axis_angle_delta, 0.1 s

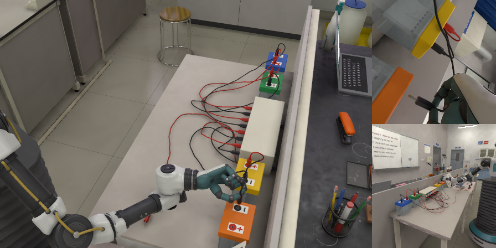R 451 -667 183, -3 -100 0, 99 -3 11, 0, tips 17 36 106, 19 54 107, 6 45 63, -10 42 56, -22 41 51. Base. Camera -119 -955 1019, 55 49 -67, 67 -75 0

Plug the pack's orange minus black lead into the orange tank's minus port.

position: 0.0 0.0 -0.2; rotation: -0.18 0.64 -0.74 0.1; thumb: 0.1 0.4 -0.2; index: 0.1 -0.4 -0.2; middle: 0.0 0.0 0.0; ring: 0.0 0.0 0.0; little: 0.0 0.0 0.0
base: 0.0 0.0 0.0
